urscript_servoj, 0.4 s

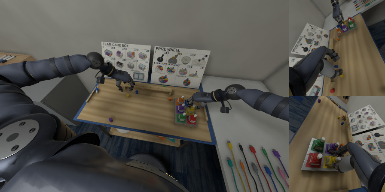R joints 91 42 -115 89 123 -40 -56, 533 -136 98, 0 -1 -100, 13 99 -1, 17, tips 14 31 124, 24 63 125, 6 63 125, -10 40 60, -21 40 54. L joints 82 83 -89 121 98 -50 -22, 430 280 193, 0 0 -100, -57 82 0, 34, tips 15 -22 125, 23 -71 125, 6 -71 126, -10 -40 66, -22 -39 60. Torso joints 725. Base. Head 23 53. Camera 118 28 629, 56 24 -79, 39 -92 0
servoj([1.5826, 0.7343, -1.9993, 1.5611, 2.1532, -0.6936, -0.9786]) # right
rq_move(210) # right
set_thumb([0.014, 0.031, 0.124]) # right
set_index([0.024, 0.063, 0.125]) # right
set_middle([0.006, 0.063, 0.125]) # right
set_ring([-0.010, 0.040, 0.060]) # right
set_little([-0.021, 0.040, 0.054]) # right
servoj([1.4288, 1.4493, -1.5447, 2.1192, 1.7177, -0.8710, -0.3783]) # left
rq_move(164) # left
set_thumb([0.015, -0.022, 0.125]) # left
set_index([0.023, -0.071, 0.125]) # left
set_middle([0.006, -0.071, 0.126]) # left
set_ring([-0.010, -0.040, 0.066]) # left
set_little([-0.022, -0.039, 0.060]) # left
set_torso([0.725])
set_base([0.000, 0.000, 0.0000])
set_head([0.4004, 0.9174])

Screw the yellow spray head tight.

servoj([1.7434, 0.7302, -2.2168, 1.6984, 2.0225, -0.4360, -0.5688]) # right
rq_move(249) # right
set_thumb([0.017, 0.047, 0.119]) # right
set_index([0.022, 0.054, 0.122]) # right
set_middle([0.005, 0.056, 0.122]) # right
set_ring([-0.010, 0.041, 0.057]) # right
set_little([-0.021, 0.041, 0.051]) # right
servoj([1.4386, 1.4525, -1.5364, 2.1230, 1.7254, -0.8864, -0.3745]) # left
set_thumb([0.015, -0.023, 0.124]) # left
set_little([-0.021, -0.039, 0.060]) # left
set_torso([0.719])
set_base([0.000, 0.000, 0.0004])
